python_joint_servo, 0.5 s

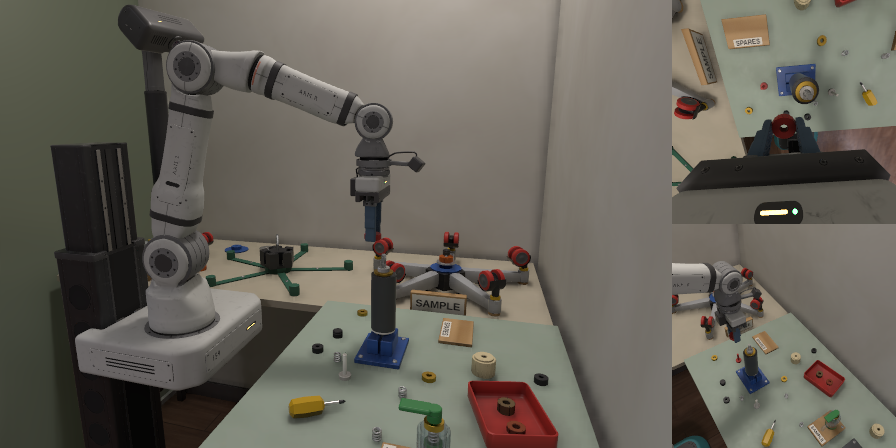R joints -9 6 106 0 68 9, 491 70 241, -1 0 -100, 0 -100 0, 33. Torso joints 409. Camera 704 -821 465, -30 93 -22, 95 31 -1
arm.servo_j([-0.160, 0.112, 1.857, 0.001, 1.180, 0.156])
arm.gripper.move(0.033)
torso.move(0.409)

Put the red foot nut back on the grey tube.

arm.servo_j([-0.064, 0.182, 1.790, -0.004, 1.174, 0.063])
arm.gripper.move(0.000)
